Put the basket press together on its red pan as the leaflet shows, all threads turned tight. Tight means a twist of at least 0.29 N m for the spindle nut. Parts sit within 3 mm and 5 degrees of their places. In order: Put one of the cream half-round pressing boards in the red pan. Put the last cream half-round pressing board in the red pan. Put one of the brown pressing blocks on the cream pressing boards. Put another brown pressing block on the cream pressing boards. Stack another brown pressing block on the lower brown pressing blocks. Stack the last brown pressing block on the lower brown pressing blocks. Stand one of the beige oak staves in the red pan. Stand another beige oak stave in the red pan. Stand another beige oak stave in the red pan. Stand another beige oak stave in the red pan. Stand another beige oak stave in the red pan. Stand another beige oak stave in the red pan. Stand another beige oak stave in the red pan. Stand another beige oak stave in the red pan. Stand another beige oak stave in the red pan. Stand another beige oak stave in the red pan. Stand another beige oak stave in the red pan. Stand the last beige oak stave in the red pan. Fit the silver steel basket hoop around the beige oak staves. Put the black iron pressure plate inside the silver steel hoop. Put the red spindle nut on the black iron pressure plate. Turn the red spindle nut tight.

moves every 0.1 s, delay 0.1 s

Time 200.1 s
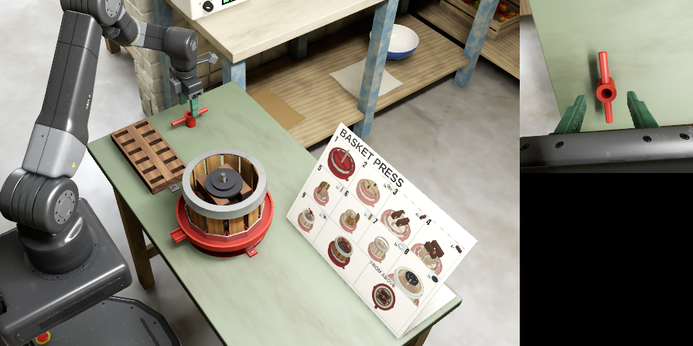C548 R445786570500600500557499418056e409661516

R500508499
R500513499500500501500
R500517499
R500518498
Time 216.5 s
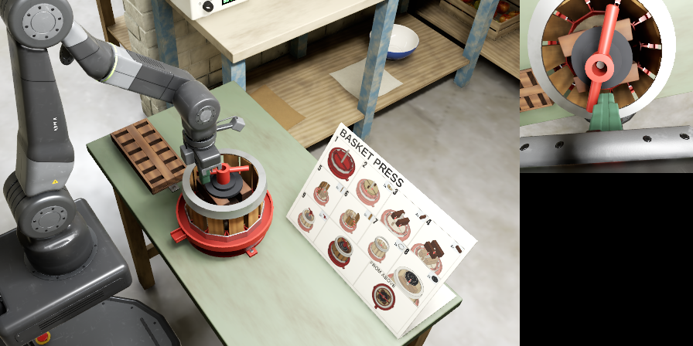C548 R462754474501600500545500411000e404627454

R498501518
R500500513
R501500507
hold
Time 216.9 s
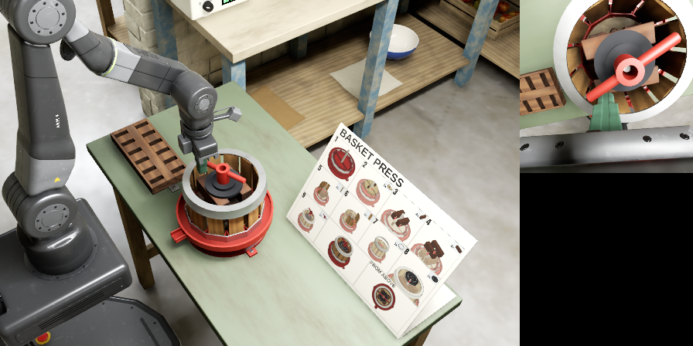C548 R462754480500600500545500411000e404627456

R500499500
hold
hold
R500500502
R501500504
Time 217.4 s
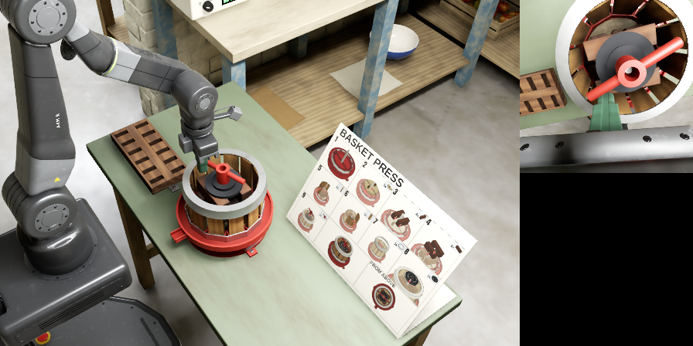C548 R462754480500600500545500411000e404627456

R501500505
R501500506
R502500506
R502500506
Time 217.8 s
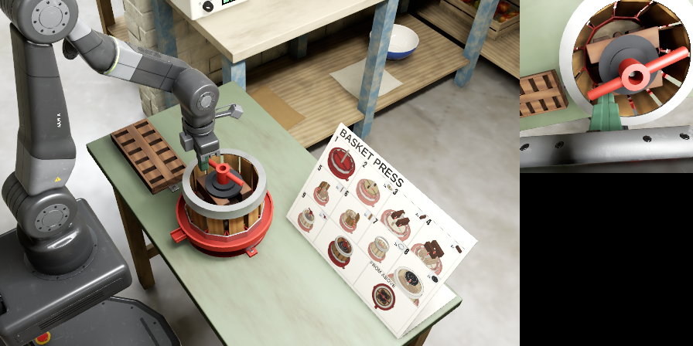C548 R463754482500600500545500411000e405628457

R503500506
R503500507
R504500508
R505500508
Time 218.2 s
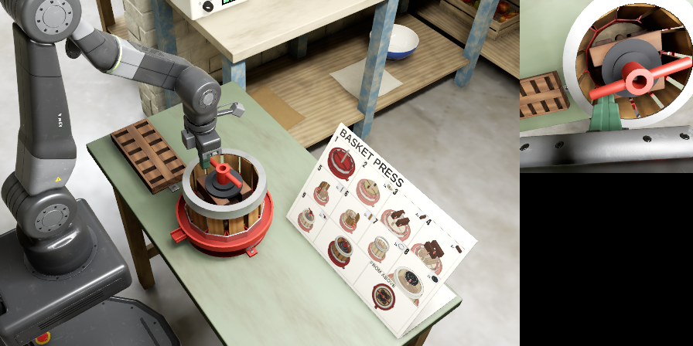C548 R463754484500600499545499411000e406628459

R500500501500500500500
hold
hold
hold
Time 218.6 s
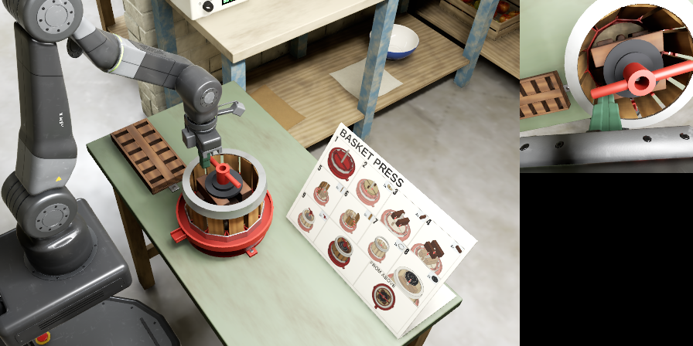C548 R464754484499600499545499411000e406628459

hold
hold
R499497497502499499500
R498492493502499498500
R497482493
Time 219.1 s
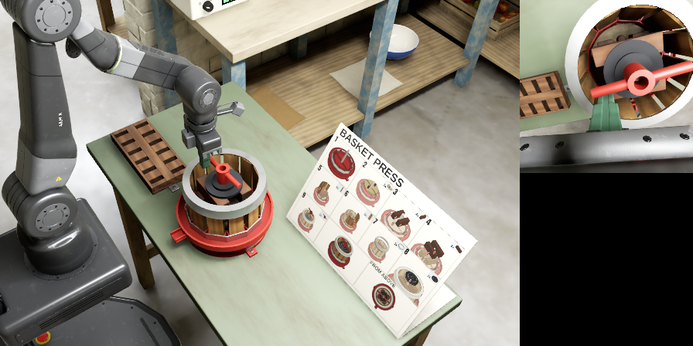C548 R463753483501600501546500411000e404627457

R498472497501500500540
R498459498501500500540
R496450497500500500540
R492445495500500500540
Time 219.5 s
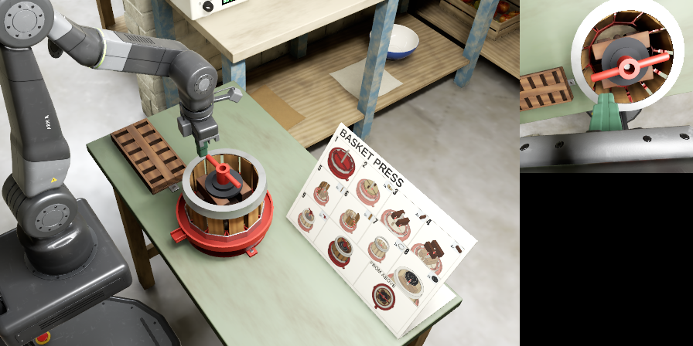C548 R462736482501600501546501411005e393624448

R490446493500500500540
R491457493499500500540
R494471495499500501540
R497486498500500501540
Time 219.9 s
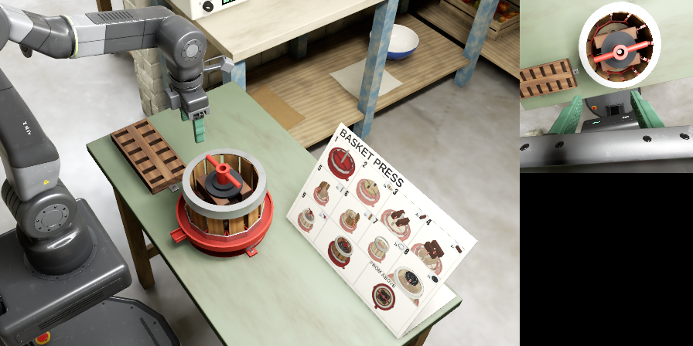C548 R459717479501600501546500411085e382623439

R499496500500500500524
hold
hold
hold
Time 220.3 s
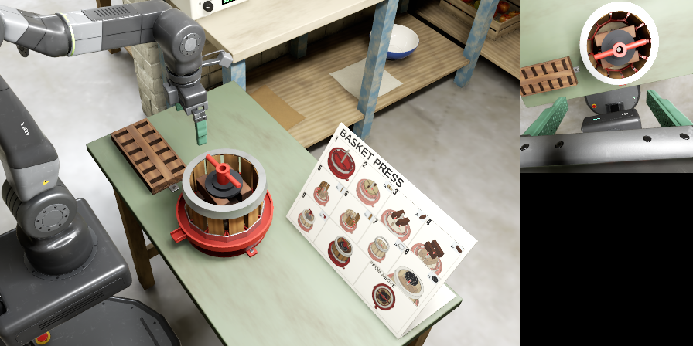C548 R458716479501600501546500411109e382623439

hold
R500500500
R501501500
hold
R500500500
hold
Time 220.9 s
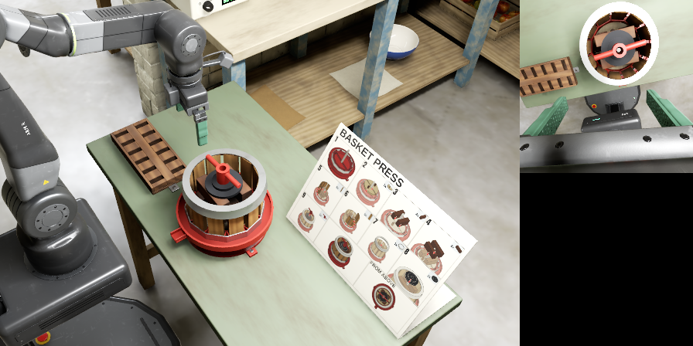C548 R459717479501600501546500411109e382623439

hold
hold
hold
hold
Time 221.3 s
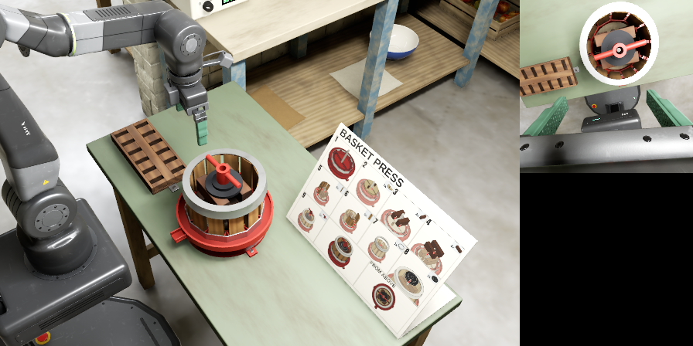C548 R459717479501600501546500411109e382623439

hold
hold
hold
hold
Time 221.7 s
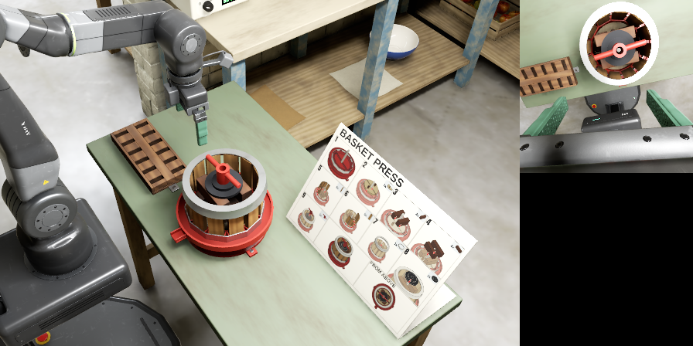C548 R459717479501600501546500411109e382623439

done
